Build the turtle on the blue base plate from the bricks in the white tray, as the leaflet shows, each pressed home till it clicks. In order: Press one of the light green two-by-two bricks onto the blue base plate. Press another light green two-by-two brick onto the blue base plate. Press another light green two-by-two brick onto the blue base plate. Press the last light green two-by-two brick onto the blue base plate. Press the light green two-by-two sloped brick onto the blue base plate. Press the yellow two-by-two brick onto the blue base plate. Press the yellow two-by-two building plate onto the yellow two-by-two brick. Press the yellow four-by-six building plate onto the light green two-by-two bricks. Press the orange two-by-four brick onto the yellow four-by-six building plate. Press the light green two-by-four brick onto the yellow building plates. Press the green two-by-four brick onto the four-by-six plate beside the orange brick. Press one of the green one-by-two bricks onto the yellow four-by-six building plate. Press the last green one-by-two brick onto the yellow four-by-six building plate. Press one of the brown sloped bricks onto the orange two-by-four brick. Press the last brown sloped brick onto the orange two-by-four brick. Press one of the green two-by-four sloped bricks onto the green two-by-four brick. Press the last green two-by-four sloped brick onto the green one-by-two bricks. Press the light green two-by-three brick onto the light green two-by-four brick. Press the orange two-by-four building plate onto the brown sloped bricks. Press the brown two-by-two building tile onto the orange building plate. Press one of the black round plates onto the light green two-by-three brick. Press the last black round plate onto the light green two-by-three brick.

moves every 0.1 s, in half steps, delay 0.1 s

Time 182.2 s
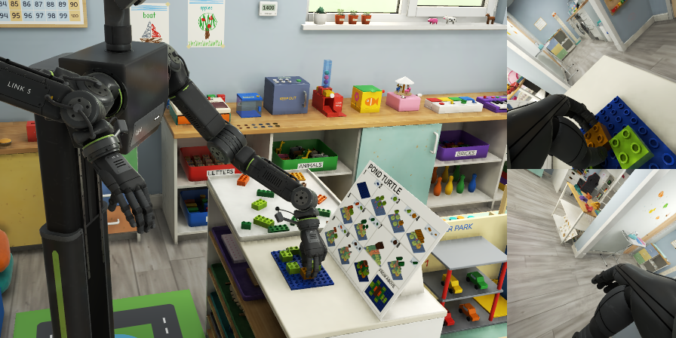C523 R448617473500600500580500440081t513490603i518589604m503590605r489590602l476588586e357555498 L547716583501600499473501596025t513480604i520442605m506441605r491464547l482465543e486647644

L499510503t503469488i498516496
L499502503t503471489i498514496m499513495
L499500503t502475491i499513497m499512496
Lt502478493i499511497m500510497
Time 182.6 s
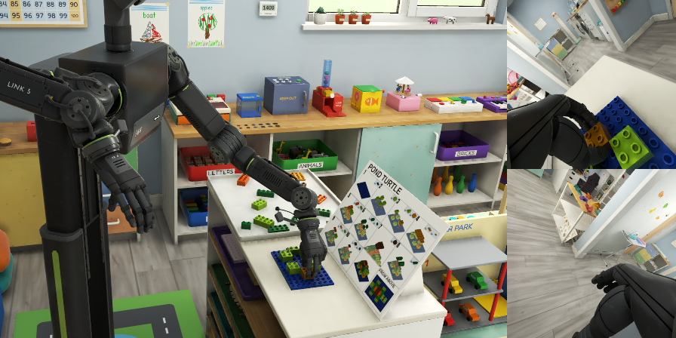C523 R448617473500600500580500440081t513490603i518589604m503590605r489590602l476588586e357555498 L547716583501600499473501596026t513480604i520441605m505441605r491464547l482465543e486647645

Lt501481495i499509498m500508498
Lt501484496i499508498m500507498
Lt501486497
Lt501487497i499507499m499506498
Lt500493499i500503499m500503499
Lt500499500i499500500m501500500
Lt500501500i500499500m500499500
Lt500501500i500499500m500498500
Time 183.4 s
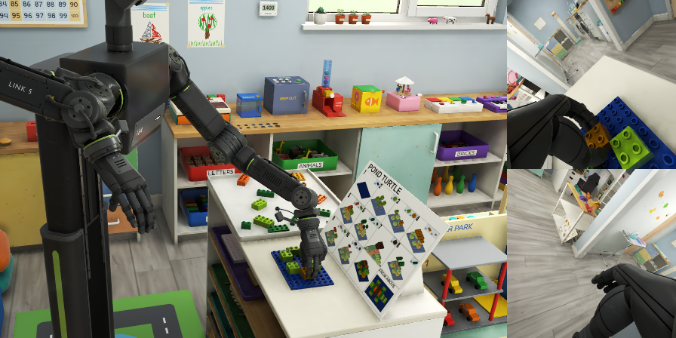C523 R448617473499600500580501440081t513490603i518589604m503590605r489590602l476588586e357555498 L547715583500600499473501596028t513481605i520441605m505440605r491464547l482465543e486648645

Lt500502500i500498500m500498500
Lt500502500i500497500m500497500
Lt500506500i500494500m500495500r500500502l500501503
Li500496500m500497500r500501503
Lt500503500r500502506l501501505
Lr500501503
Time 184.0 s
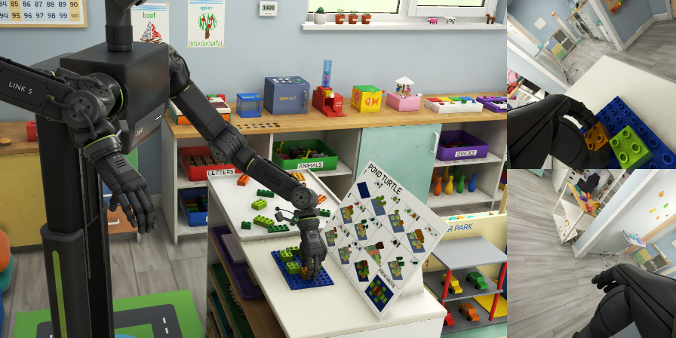C523 R448617473499600500580501440081t513490603i518589604m503590605r489590602l476588586e357555498 L547716583500600499473501596038t513486605i520435606m506435605r491464548l481466544e485648645

Ll500500502
Lr500500502l500500501
Ll500500501
L501500502
L501494502r500500502l501500501
L499484503
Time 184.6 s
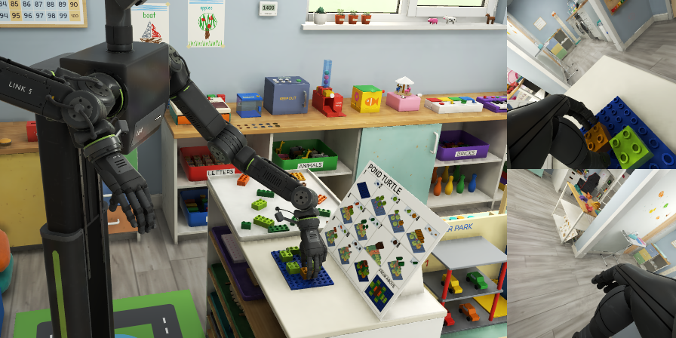C523 R448617473499600500580501440081t513490603i518589604m503590605r489590602l476588586e357555498 L547715583500600499473501596041t513487605i520434606m506434605r491466554l482467549e486648645

L499474503
L499466503l500501501
L500470500
L498480501
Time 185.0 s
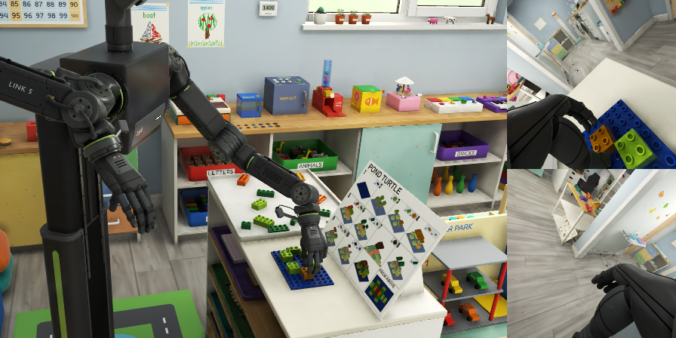C523 R448617473499600500580501440081t513490603i518589604m503590605r489590602l476588586e357555498 L547712583500600499473501596041t513487605i520434606m506434605r491466555l482467550e486647647

hold
hold
hold
L501502502
Lt513494500i501492500m500496501r500500501
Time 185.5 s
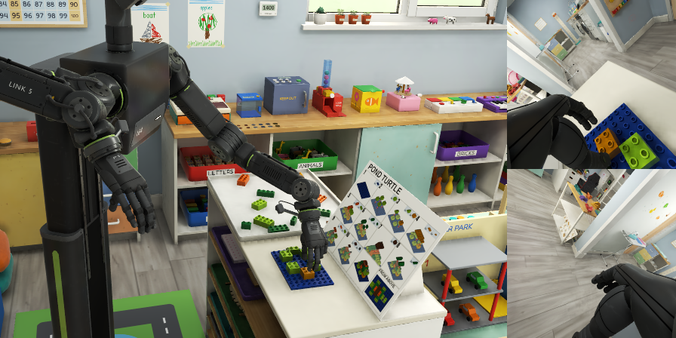C523 R448617473499600500580501440081t513490603i518589604m503590605r489590602l476588586e357555498 L547709583500600499473501596041t513487605i520434606m506434605r491466555l482468550e486647649

Lt535476494i502473495m499486502r500502512l501501503
Lt544457481i502458486m499458495r498480539l497493524
Lt531445467i501460480m498445482r494437540l490463537
Lt503447462i501472481m499457480r494412511l482436520
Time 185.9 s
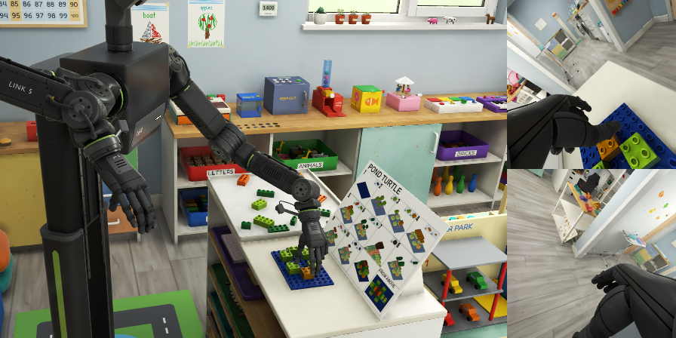C523 R448617473499600500580501440081t513490603i518589604m503590605r489590602l476588586e357555498 L548709583500600499473501596043t555459595i522400598m505405606r491460584l483466566e486647649

Lt489464474i500487489m499478485l487437497
Lt490485489i500496496m500496496r500477489l495468489
Lt495498500i497509509m499508506r500498498l499489491
Lt496512509i492533521m499539518r501521512l500504502
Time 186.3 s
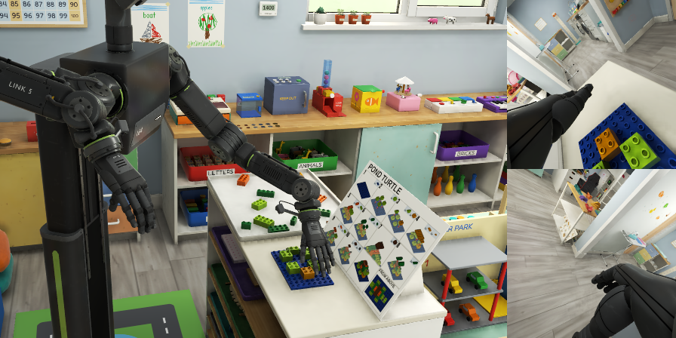C523 R448617473499600500580501440081t513490603i518589604m503590605r489590602l476588586e357555498 L548709583500600499473501596025t551415563i522382584m504374589r486384588l466402577e486647649

Lt490523511i493559523m500575502r503560507l505532512
Lt480533506i496565512m502577470r506578478l513561497
Lt473535496i499544502m502548461r505557460l514558473
Lt480524494r503523464l505534466
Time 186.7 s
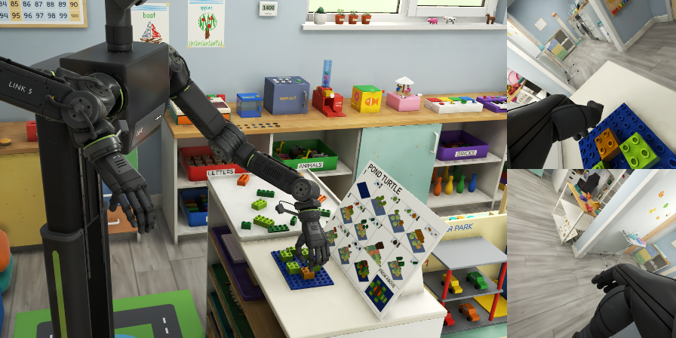C523 R448617473499600500580501440081t513490603i518589604m503590605r489590602l476588586e357555498 L547709583500600499473501596000t539436574i514435608m504449593r489444595l476434587e486647649

Lt489515497i500505499l503508478
Lt494506498i500504499m500501495r500501494l503500494
L495500504m500500496r500500496l501500496
L480494521500492500500t498502498l501500497
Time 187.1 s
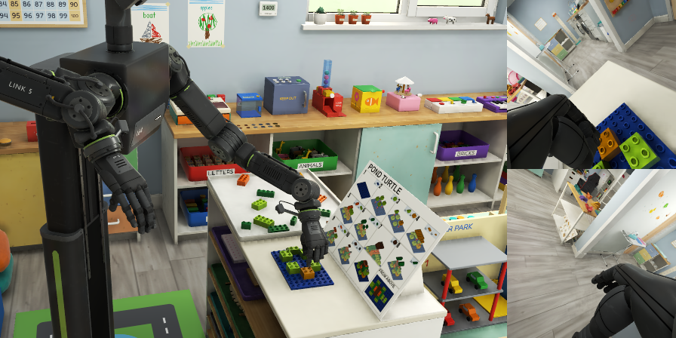C523 R448617473499600500580501440081t513490603i518589604m503590605r489590602l476588586e357555498 L547709583500600499473501596000t519462569i514457606m505464565r492467558l480468553e486647649

L461488542497480499500i500502499
L438488566496468500500
L420492584495462498500
L412496598493458499500i500501500
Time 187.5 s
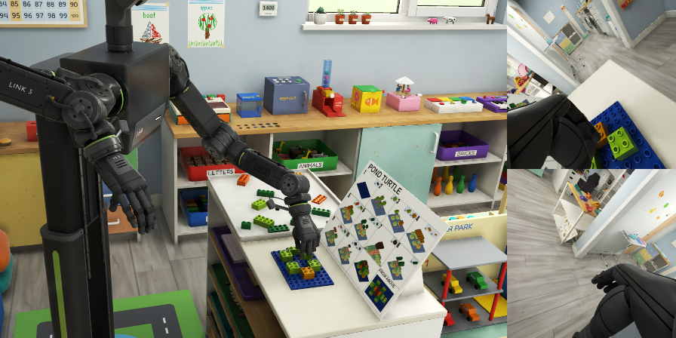C523 R448617473499600500580501440081t513490603i518589604m503590605r489590602l476588586e357555498 L541707590501600498461502592000t518463567i514460604m505463563r492467556l481468550e480650658

L411498605492454497500i500502500
L415500610494454496500i500501500
L416502612494454496500i500499500
L421504614497454497500
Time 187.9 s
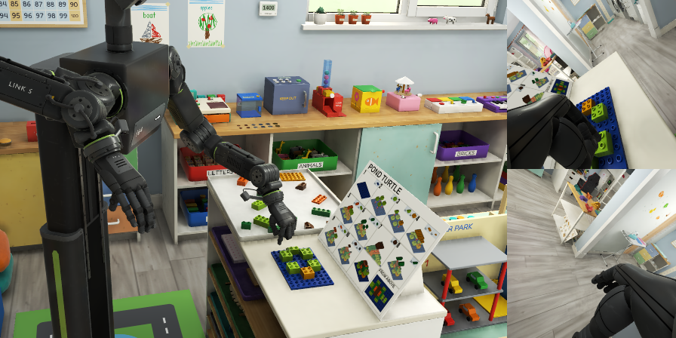C523 R448617473499600500580501440081t513490603i518589604m503590605r489590602l476588586e357555498 L526706607504600495439506579000t518463567i515461604m505463563r492467556l481468550e461653677

L425504619496452495500i500499500
L431504623496452495500
L436502625496452495500i500499501
L441504627498454494500
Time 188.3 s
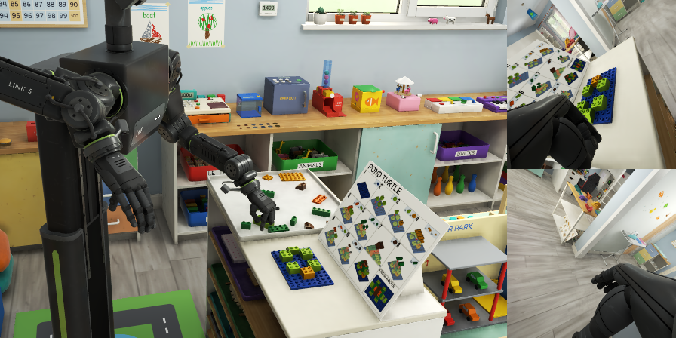C523 R448617473499600500580501440081t513490603i518589604m503590605r489590602l476588586e357555498 L516706624507600494422510562000t518463568i515462604m505463563r492467556l481468550e439650689

L449504629498454494500
L455504633500452494500i499499500
L462504634500452494500
L469504636500452494500
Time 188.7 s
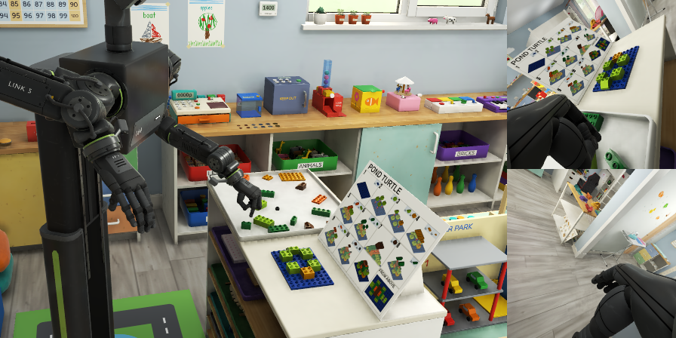C523 R448617473500600500580500440081t513490603i518589604m503590605r489590602l476588586e357555498 L506706648513599494408514535000t518463568i515461604m505463563r492467556l481468550e420644694

L476504637500452494500i500501500
L483506639501452493500
L490506640502452495500i500500501
L496506640502452495500
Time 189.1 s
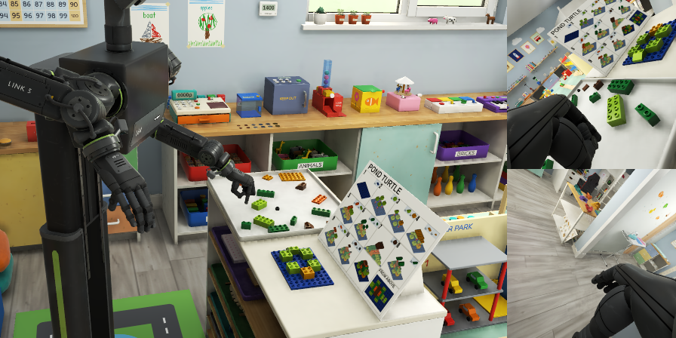C523 R448617473500600500580500440081t513490603i518589604m503590605r489590602l476588586e357555498 L502706671518598497402518509000t518463568i515461604m505463563r492467556l481468550e406640692

L504504639502452495500
L511504638501452493500
L519504637503450492500
L524504635503450492500
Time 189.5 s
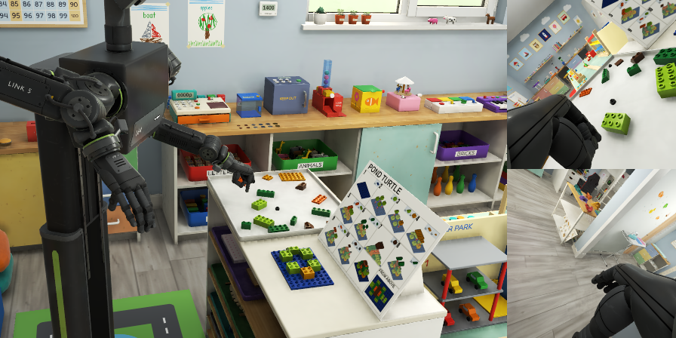C523 R448617473500600500580500440081t513490603i518589604m503590605r489590602l476588586e357555498 L503706694521598502404521483000t518463568i515461604m505463563r492467556l481468550e403641689

L530504632504450494500
L536504632504452494500
L542504630504452494500
L545504628505452496500
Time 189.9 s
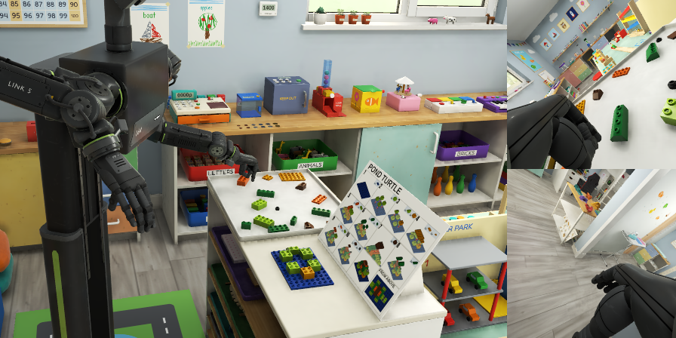C523 R448617473500600500580500440081t513490603i518589604m503590605r489590602l476588586e357555498 L509706717523597510413525458000t518463568i515461604m505463563r492467556l481468550e409647686

L548504625505452496500
L549504616505454496500
L548504603505458496500
L543504586506464498500
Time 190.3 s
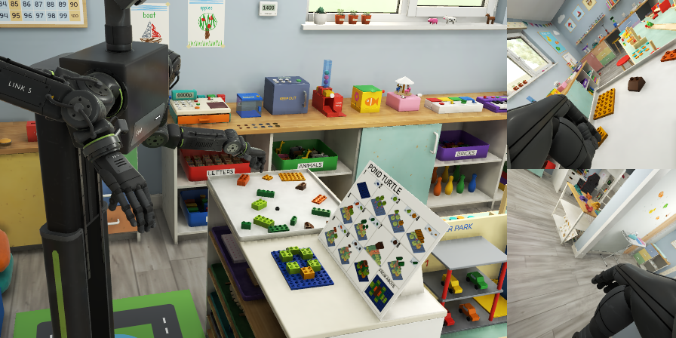C523 R448617473500600500580500440081t513490603i518589604m503590605r489590602l476588586e357555498 L516707735522596517426528439000t518463568i515461604m505463563r492467556l481468550e424653683

L537502569506470498500
L524502542
L513504521502490499500
hold
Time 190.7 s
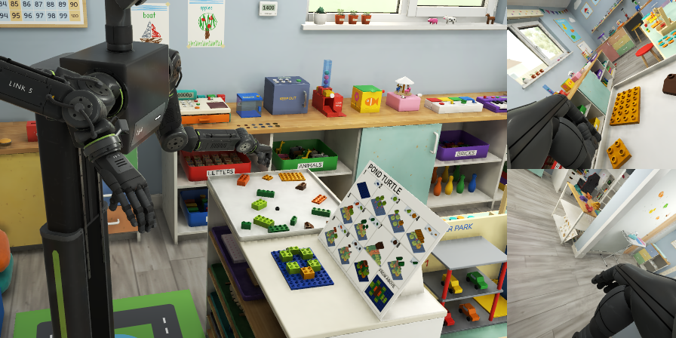C523 R448617473500600500580500440081t513490603i518589604m503590605r489590602l476588586e357555498 L523707749520595523439531427000t518463568i515461604m505463563r492467556l481468550e438655682

hold
hold
hold
L499516498
L499532498
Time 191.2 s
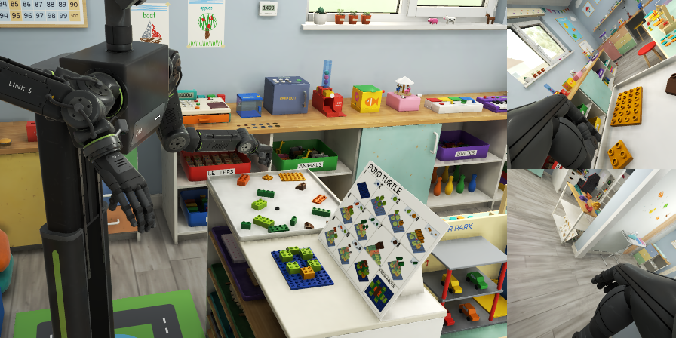C523 R448617473500600500580500440081t513490603i518589604m503590605r489590602l476588586e357555498 L523707749520595523439531427000t518463568i515461604m505463563r492467556l481468550e440655681

L499544498
L499546498
L499540498
L499532498
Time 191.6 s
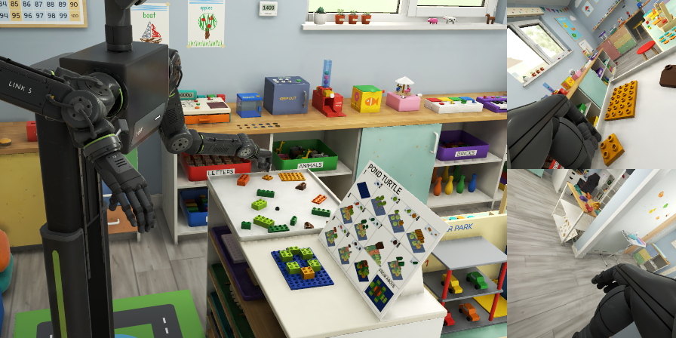C523 R448617473500600500580500440081t513490603i518589604m503590605r489590602l476588586e357555498 L523712749520595523439531427000t518463568i515461604m505463563r492467556l481468550e442656680

L500522500
L500516500
L499512492
L498506484
